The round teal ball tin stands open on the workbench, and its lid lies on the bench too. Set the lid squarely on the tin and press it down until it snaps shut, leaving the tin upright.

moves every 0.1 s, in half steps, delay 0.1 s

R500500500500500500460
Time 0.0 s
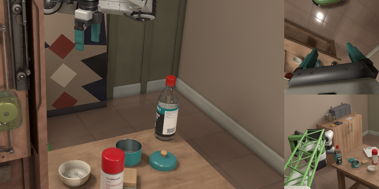C527 R464641617500600500542500591094e512619673

R502500492500500500460e502490503
R507504478500500500460e501470502
R517508457e503452498
R526514435e504428492
R536520418500500500464e505418482
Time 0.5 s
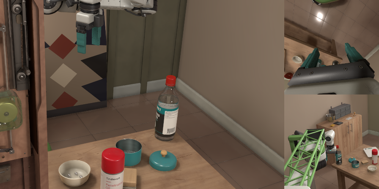C527 R468643608500600501542500591076e513610672

R547522408e506440462
R554524404e509480446
R558526406497500499500e508504440
R560526409
R565526413
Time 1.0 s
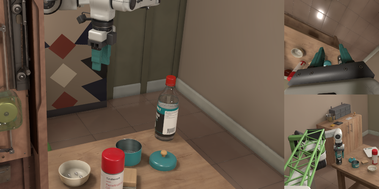C527 R480649587500600501542500591049e514603662

R569526416
R573526418
R576526420e498508443
R579526423e497504445
R581526427
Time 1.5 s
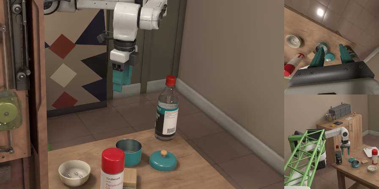C527 R501657563500600501542500591049e515607644

R580528429
R581534431
R580540432e487514434
R575550436
R570558439
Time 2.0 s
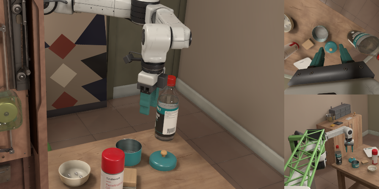C527 R523666546499600500542500591049e512611627

R558570449
R542576462
R526566478
R511548488
R504526495
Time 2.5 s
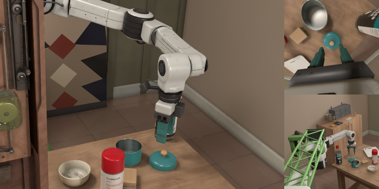C527 R533682537500600500542500591049e507619616

R501512497
hold
hold
R498500501
hold
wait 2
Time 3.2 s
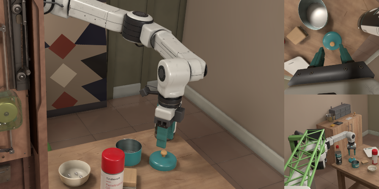C527 R533685537500600500542500591049e507621615

Re501494497
Re502476496
Re502468496
Re502466496
Re501466497
Re500466493
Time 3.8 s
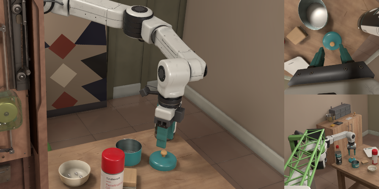C527 R533685537500600500542500591049e507615615

hold
Re495466489
Re494460487
Re492446484
hold
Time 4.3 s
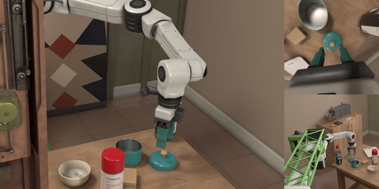C527 R532685537500600500542500591049e507608613

hold
hold
hold
R501512502500500500496
R501526502
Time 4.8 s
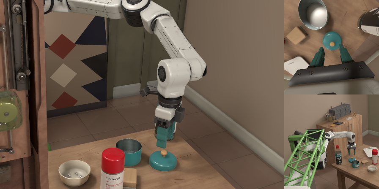C527 R533685537500600500542500591049e506604612

R499542503
R499550503500500500486
R501544502
R500528500
R500512500
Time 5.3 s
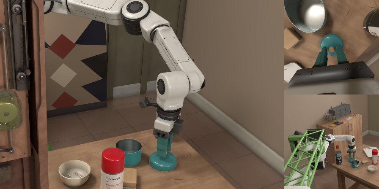C527 R533696537500600500542500591031e506611611

hold
hold
R500500500500500500469
hold
hold
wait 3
